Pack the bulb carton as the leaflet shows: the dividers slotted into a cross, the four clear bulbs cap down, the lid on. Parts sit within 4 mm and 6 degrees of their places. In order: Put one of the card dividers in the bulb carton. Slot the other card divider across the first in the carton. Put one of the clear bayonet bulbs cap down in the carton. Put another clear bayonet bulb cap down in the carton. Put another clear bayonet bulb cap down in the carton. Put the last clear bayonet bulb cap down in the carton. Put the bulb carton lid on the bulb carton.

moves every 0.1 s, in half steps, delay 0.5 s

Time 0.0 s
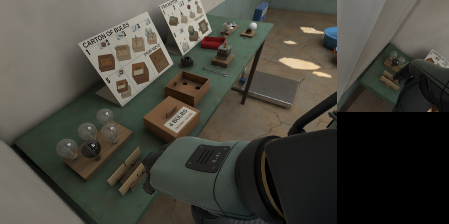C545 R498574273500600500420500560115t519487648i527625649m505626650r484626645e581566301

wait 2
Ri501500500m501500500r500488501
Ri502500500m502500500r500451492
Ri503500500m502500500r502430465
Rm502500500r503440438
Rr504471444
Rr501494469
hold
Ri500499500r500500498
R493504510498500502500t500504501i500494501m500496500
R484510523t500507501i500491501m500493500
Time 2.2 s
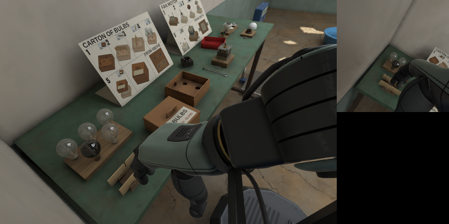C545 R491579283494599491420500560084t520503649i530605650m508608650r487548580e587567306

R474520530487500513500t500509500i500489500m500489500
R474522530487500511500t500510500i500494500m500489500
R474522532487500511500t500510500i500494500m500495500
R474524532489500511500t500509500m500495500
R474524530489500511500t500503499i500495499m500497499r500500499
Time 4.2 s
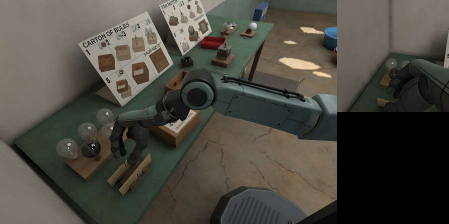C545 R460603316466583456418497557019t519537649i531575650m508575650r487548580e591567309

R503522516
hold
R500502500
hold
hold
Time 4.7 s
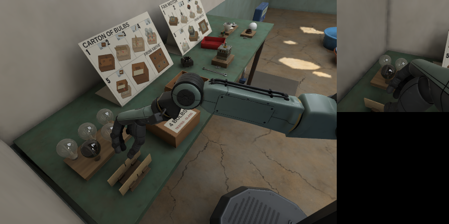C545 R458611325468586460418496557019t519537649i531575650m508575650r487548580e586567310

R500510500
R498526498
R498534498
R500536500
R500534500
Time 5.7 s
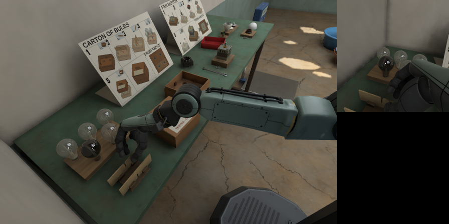C545 R458621326469586461418496557019t519537649i531575650m508575650r487548580e585567310

Rt500507500i500495500m500495500
hold
Rt500506500i500495500m500495500
Rt500506500i500495500m500495500
Rt500505500i500495500m500495500
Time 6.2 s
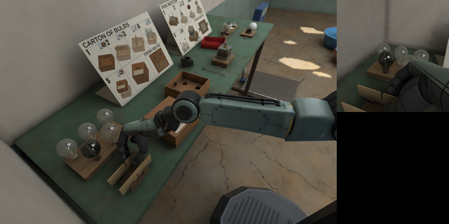C545 R458625327469586461418496557019t519537649i531575650m508575650r487548580e584567311

Rt500505500i500494500m500495500
Rt500501500i500498500m500498500
Rt501510496i499496498m500497498r500500498
Rt502518493i498494497m500494496r500500496
Rt503523491i497491496m499491495
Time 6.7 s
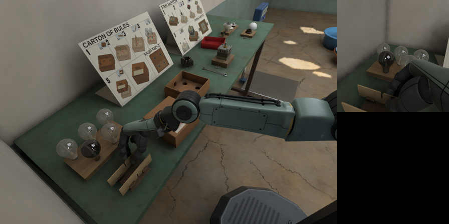C545 R458625326469586461418496557002t519547649i531568650m508568650r487548580e584567311

Rr500500496
R500498500t502520492i498490496r500500497
R500488500r500500497
R500478500r500500497
R500468500
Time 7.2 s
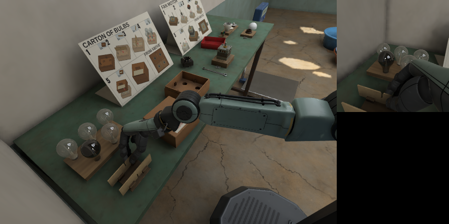C545 R458625327469586461418496557000t519549649i531566650m508566650r487548577e584567311

R500460500r500501497
R500460500
R500468500
R500484500500498500500r500501498
R500496500
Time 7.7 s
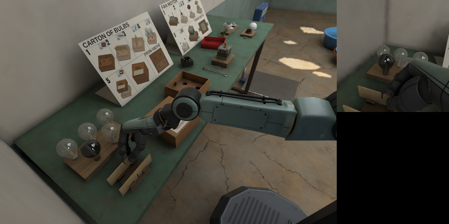C545 R458622326469586461418496557000t519550648i531566650m508566650r487548572e585567310

hold
Rr500502499
R502494502
R505472510
R510452525498500502500
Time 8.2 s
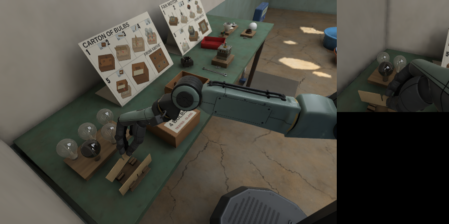C545 R458614327469587461417496556000t519550648i531566650m508566650r487550569e585567310

R519440547496500504500
R530438568494502504500
R535446580494502502500
R536456587494500502500
R536464589496500504500
R540470591496500504500
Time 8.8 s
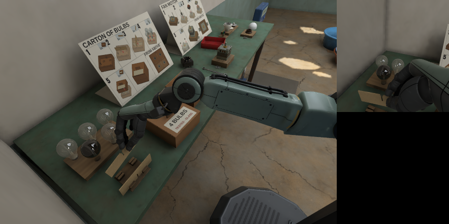C545 R459608329468586460417495556000t519550648i531566650m508566650r487552568e586567310

R542474593494500504500
R544478593494502504500
R546484593496502502500
R546490591496500502500
R548494591496500504500
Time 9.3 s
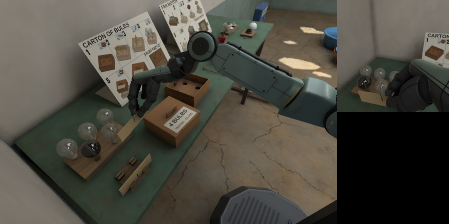C545 R469594351465583456418495557000t519550648i531566650m508566650r487552568e585567313

R552498592494502504500
R554502590
R554508588496500502500
R554514586496500502500
R557520584496502502500
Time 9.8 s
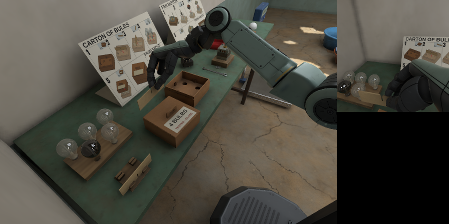C545 R481588376461579452419495558000t519550648i531566650m508566650r487552568e581566322

R559528580496502502500
R559536574496502502500
R558546568498502502500
R552556558498500502500
R534554536
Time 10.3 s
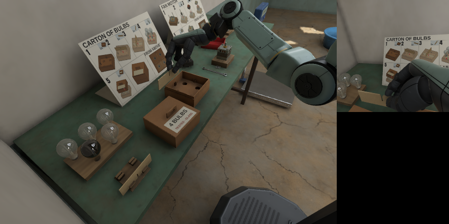C545 R497589401458575449419495559000t519550648i531566650m508566650r487552568e580562337

R515546517500502500500
R504526504
hold
hold
hold
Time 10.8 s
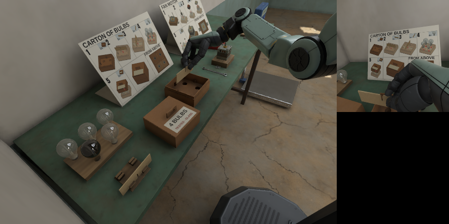C545 R513601420455571446420495560000t519550648i531566650m508566650r487552568e582557353

hold
R498502500
R498504500
R498506500
R500508500
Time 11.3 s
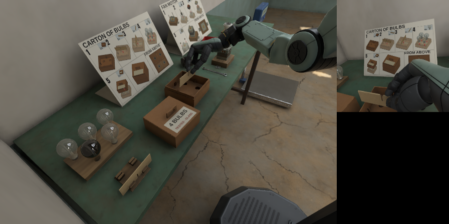C545 R515607423454571446420495560000t519550648i531566650m508566650r487552568e583555355

R500508500t502519493i497489496m500490495
R500508502
R502508502
R502510502
R502510502
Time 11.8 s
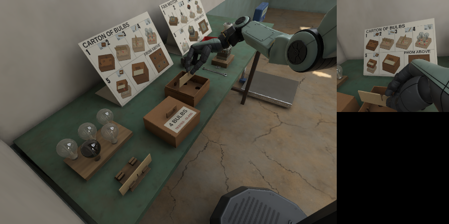C545 R514608423455571446421495560000t519550648i531566650m508566650r487552568e583555356

R502508502
R500508500
R500508500502500498500
R498506498506500496500
R498506496508500495500
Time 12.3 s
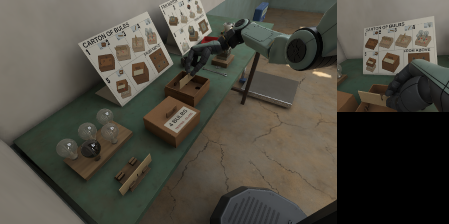C545 R515610423455571446420495560000t519549649i530565650m509566650r487552568e582555357

R498506494509500493500
R496504496508500495500
R496506498
R500508498
R500508500
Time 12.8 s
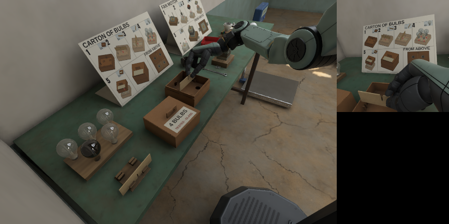C545 R515613423455572447420495560000t519549649i530566650m509566650r487552568e582555356

R500506500
R500504500
R500504500
hold
R500502500
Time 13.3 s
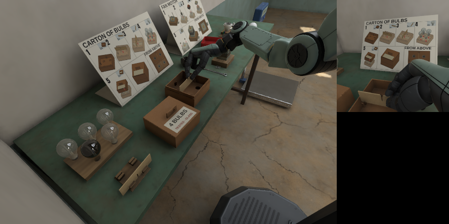C545 R514615423458577451420495560000t519549649i530565650m509566650r487552568e582556354

hold
hold
R500500500
R500504500
R500508500
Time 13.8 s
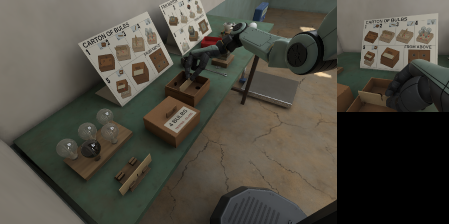C545 R514616423458577451420495560000t519549649i530565650m509566650r487552568e582556354

R500508500
R500508500
R500510500
R500510500
R500508502
R500508500
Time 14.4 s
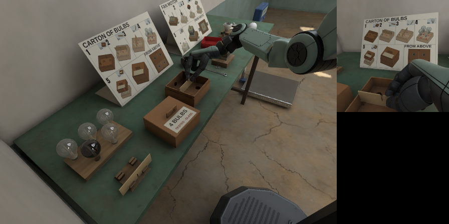C545 R514617423458577451420495560000t519549649i530565650m509566650r487552568e582556354

R500504500
hold
hold
R500502500498500500500t501513495i499493497m499493496
Rt500504499i500498499m500498499
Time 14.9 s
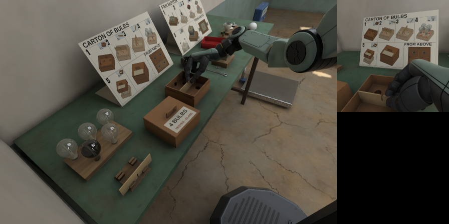C545 R514620423458577451420495560000t519549649i530565650m509566650r487552568e582555356

Rt500499500i500501500m500501500
hold
Rt500499500i499501500m500501500
Rm500501500
Rt500497500i500503500m500503500
Rt500491500i500506500m500507500r500498504
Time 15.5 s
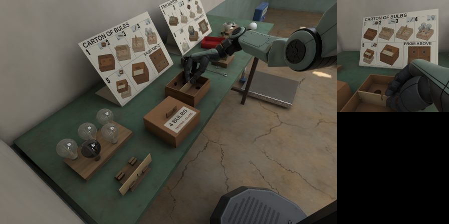C545 R515620423458576451420495560000t519549649i531566650m509566650r487552568e582555356

Rm500505500r500497507
Rt500495500i501503500m500502500r500497508
Rr500499507
Rr500500505
hold
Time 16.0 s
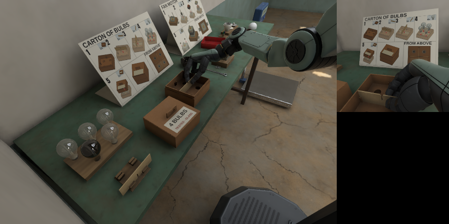C545 R515620423458576451420495560004t519546649i530569650m509569650r487552568e582555356

hold
Rr500500501
hold
hold
hold
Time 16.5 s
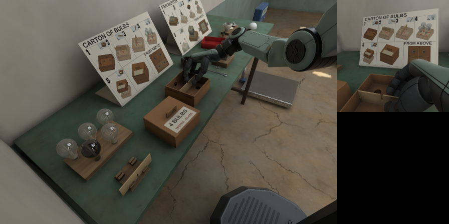C545 R515620423458576451420495560015t519539649i531573650m509573650r487549578e582555356

R500478500
R498456498t500499500i500501500m499501500
R493442482496498504500t500498500i500502500m499503500
R486434463489498507500
R476438444483498511500
R469448430481498513500
R465456422483498513500
R462462415485496511500
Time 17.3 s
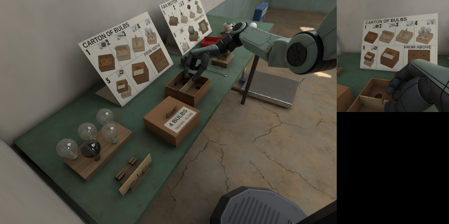C545 R514614422458576450420495560016t519539649i531573650m508573650r487549580e582556354

R460468413487496509500
R458474413489498507500
R456480411
R456484409496498502500
R458488409500498500500
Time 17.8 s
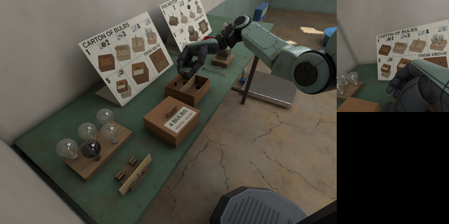C545 R506598404452564440420495560019t519537649i531575650m508576650r487549580e583561342

R458494409502498498500
R458498409506500496500
R458502409508500495500
R458508407513500493500
R460514407515500493500
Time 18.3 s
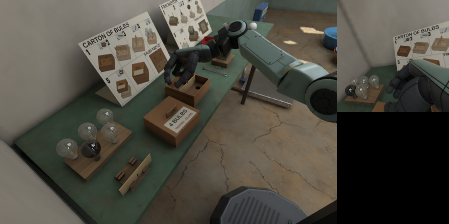C545 R494592379451559436419496558019t519537649i531575650m508576650r487549580e584566325

R464518411515500491500
R466522416517500489500
R465530420517500489500
R467536422517500489500
R469546424519500489500
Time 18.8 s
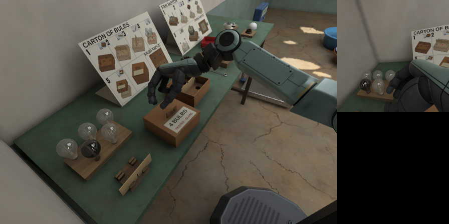C545 R482593354456568442418496557019t519537649i531575650m508576650r487549580e590567310

R473556426517500489500
R478556440513500493500
R484550463508500497500
R493534482
hold
